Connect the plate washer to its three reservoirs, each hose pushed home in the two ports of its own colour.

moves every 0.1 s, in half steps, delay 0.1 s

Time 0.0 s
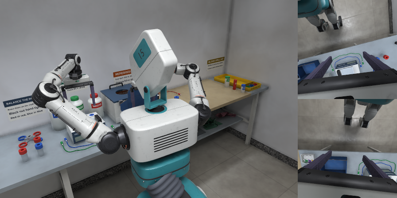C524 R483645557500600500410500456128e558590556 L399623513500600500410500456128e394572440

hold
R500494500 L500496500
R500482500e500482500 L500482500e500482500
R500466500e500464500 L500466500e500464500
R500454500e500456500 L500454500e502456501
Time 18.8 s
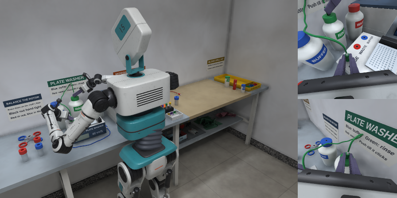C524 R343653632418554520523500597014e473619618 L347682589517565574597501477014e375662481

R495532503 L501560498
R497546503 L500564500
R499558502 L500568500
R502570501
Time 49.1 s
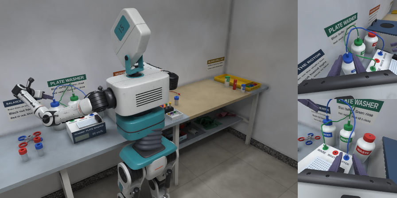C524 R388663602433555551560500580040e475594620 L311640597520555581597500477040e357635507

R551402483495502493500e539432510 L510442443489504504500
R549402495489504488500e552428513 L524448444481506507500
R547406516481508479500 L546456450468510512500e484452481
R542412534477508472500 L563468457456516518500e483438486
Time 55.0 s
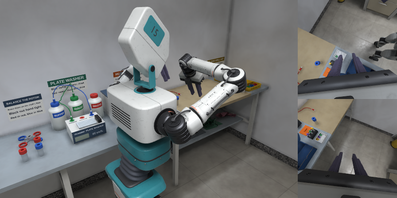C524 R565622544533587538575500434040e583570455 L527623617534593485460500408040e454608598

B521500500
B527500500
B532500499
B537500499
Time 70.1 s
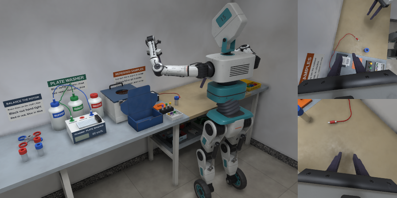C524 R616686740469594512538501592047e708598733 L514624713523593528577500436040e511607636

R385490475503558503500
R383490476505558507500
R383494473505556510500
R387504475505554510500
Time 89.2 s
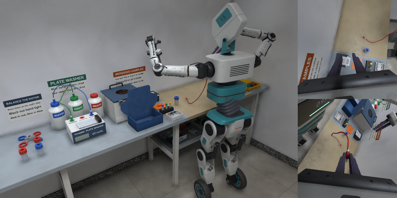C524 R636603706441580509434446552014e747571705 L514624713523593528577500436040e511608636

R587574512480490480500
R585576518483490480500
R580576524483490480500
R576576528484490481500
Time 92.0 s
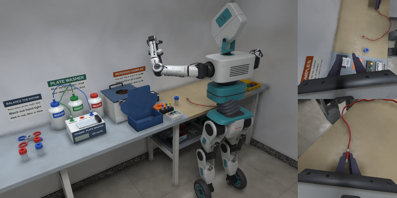C524 R675709740481591462410500544016e736608724 L518624713522593529573504431040e511607635

R500500500 L563518504519552524500
L560524504519558527500
R500500500501500498500 L560528504519558530500
R500502497512500492500 L560530504518556531500
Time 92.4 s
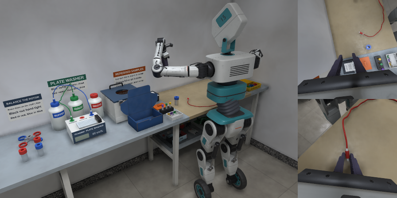C524 R675709740482591462410500544020e736608724 L532628714516592534538526411040e510608630

R498504493525500487500e515486492 L559532505515556531500
R498504493537500482500e519494490 L561534505515558531500
R500504497545500478500e514500493 L563536507515558531500
R498504499548500478500 L563538504513556534500
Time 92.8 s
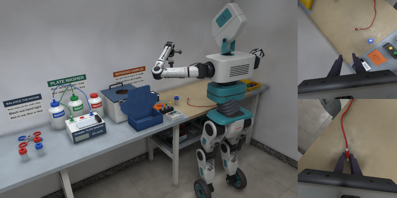C524 R675710739493598483410501544020e738606723 L546636715509591541488542410040e510612630

R500502500546500477500 L563542504510554535500
R500498503548500475500e469512518 L563544507510554535500e503508515
R500496503549500476500 L563546507511556536500e509514523
R502494504549500476500 L563548504510556538500
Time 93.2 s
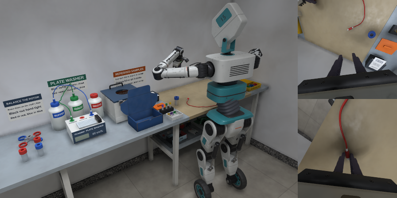C524 R674710739510597520410501544020e734606725 L560645716503589546442539429040e511614634

R500494506546500477500 L563554504507554538500
R500496506546500477500 L564562505506552539500
R502496504544500480500 L563570504506552539500
R500496503534500485500 L557586504503548537500
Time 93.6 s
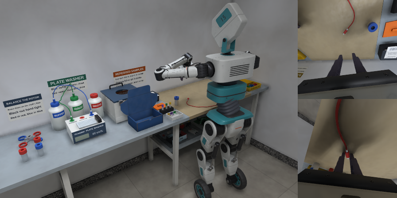C524 R675709740526581553410501543020e718613731 L574658717496586551409518462040e515620642

R500496503522502490500e445522506 L547602503502540531500
R502498501511502493500 L531614503503524518500
R500500500504500498490 L517612502502508507500
R500500500500500500490 L507586498
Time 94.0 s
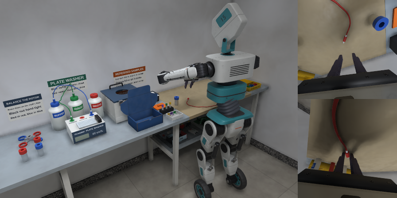C524 R675708740531571564410500544020e705619733 L583681718493584554401500487040e521630648

R500500500500500500490 L501556498
R500500500500500500485 L497532500
L498516499
L500506500
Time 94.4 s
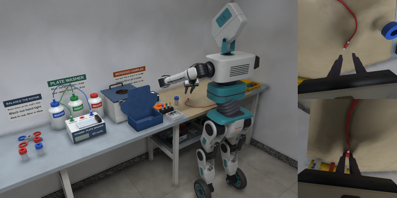C524 R674708740531570564410500544014e705619733 L583693718492584554401500486040e522637646

L500504500
hold
hold
hold
R500500500500500500522 L498510499500518500489
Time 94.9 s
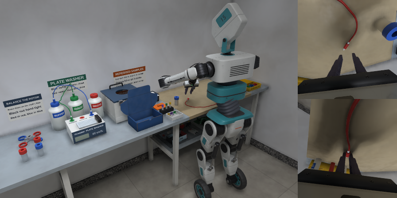C524 R675708740531571564410500544014e705619733 L583693718493584554401500486040e522637646

L495520496501538498500
L497520495501546498500
L501516496504548498500
L504516498507548498500
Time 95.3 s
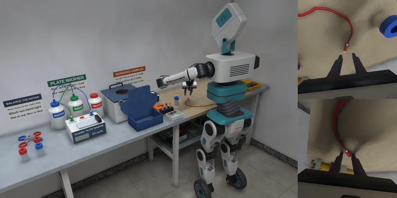C524 R674708740531571564410500544036e705619733 L583697717506584555400501509040e517634638

L503520497507546498500
R498500496 L501532496507536498500
R498500493 L500542497506522500500e496498489
R497500492 L500538497503510500500
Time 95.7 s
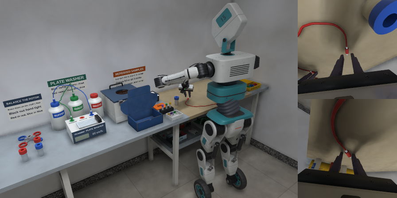C524 R674708740531571564410500544036e705619733 L583702717525581554409501541029e514631630

R495500493 L502526501
R497500495 L500516500
R500500497500500500464 L500506500500500500471
L500502500
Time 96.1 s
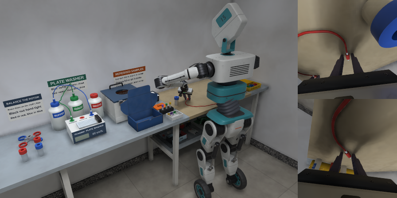C524 R674708738531570564410500544036e704620733 L583708716527580554411500545029e514632630

hold
hold
hold
hold
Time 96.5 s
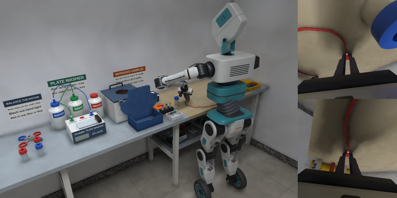C524 R674708738531570564410500544013e704620733 L583708716527580554411500546014e514632630

hold
hold
R499502502500500500540
hold
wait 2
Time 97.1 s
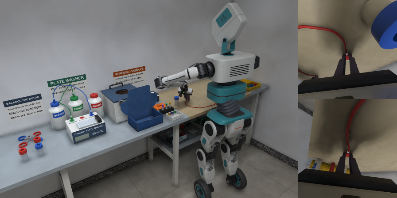C524 R674708738531570564410500544014e704620733 L583708716527580554411500545014e514632630

hold
hold
hold
hold
R500484497
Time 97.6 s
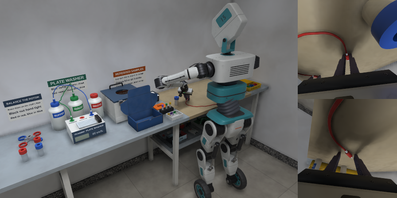C524 R674708738531570564410500544054e704620733 L583708716527580554411500545014e514632630

R497456492
R497446492
R497458495
R498474496
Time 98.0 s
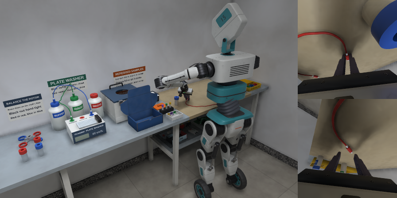C524 R673701737531571564410500544054e705616733 L583708716527580554411500545014e514632630

R498488499
R500494500
hold
hold
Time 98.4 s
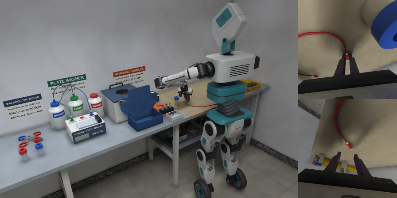C524 R673697737531570564410500544054e705614734 L583708716527580554411500545014e514632630

hold
R499506502489484501485
R499514502480468502500
R498514499479462503500
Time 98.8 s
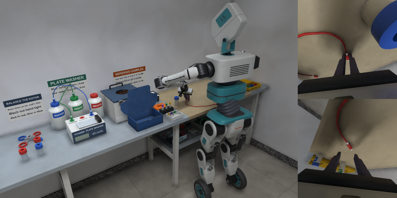C524 R673697737526574562407502536054e707612734 L583708716527580554411500545014e514632630

R495514496478460505500e579472481
R494514498478458505492e601490468
R494518498482458506500e603506459
R497528497488466505500e581520461
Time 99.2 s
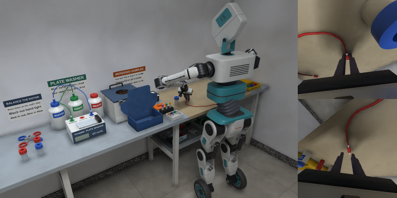C524 R672701736505584554400502505031e725607729 L583708716527580554411500545014e514632630

R498536499492476503500e552526471
R500532500496488502500e524524484
R500524500e505522494
R500512500e504516495
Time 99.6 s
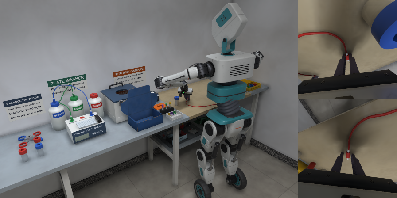C524 R671708736495587550400500490031e737612723 L584708716527580554411500545014e514632630

R500504500500500500469e505514494
hold
R500500500
hold
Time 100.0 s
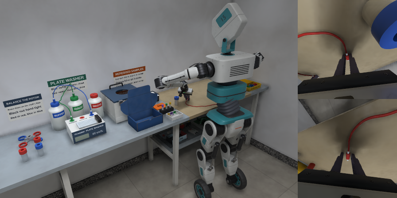C524 R671709736495587550400500490031e738615722 L583708716527580554411500545014e514632630

hold
hold
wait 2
R491474508 L500472500
R480444517 L500444503
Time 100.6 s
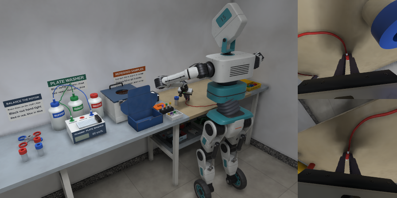C524 R671709736495587550400500490014e738615722 L583708716527580554411500545014e514632630

R474420525 L499422504
R470410529500502500500 L500410506500498500500
R467404532503504500500 L499404507500496500500
R469404534506506500500e477448512 L499404510500492500500
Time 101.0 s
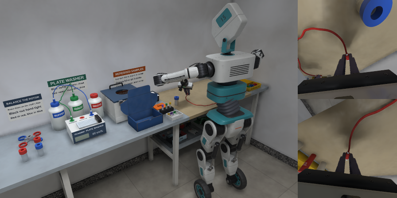C524 R666693741495587550400500491014e738607723 L583692717527580554411500545014e512625629

R469404534506510500500 L497404513501488498500
R467404535506512500500 L497404516501486498500e499458520
R467404535507512498500 L497404516501484498500
R467404535508514499500 L497404519503484500500
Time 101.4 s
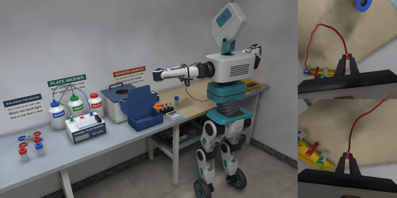C524 R659671748499585553400500497014e731596726 L583671720523579557407500537014e511617632

R466404537510516501500 L495406522503482500500
R466406537510514501500 L496408523504482498500
R463410540510512501500e453452502 L496410523504482498500
R462416541508512499500 L495416522504486498500
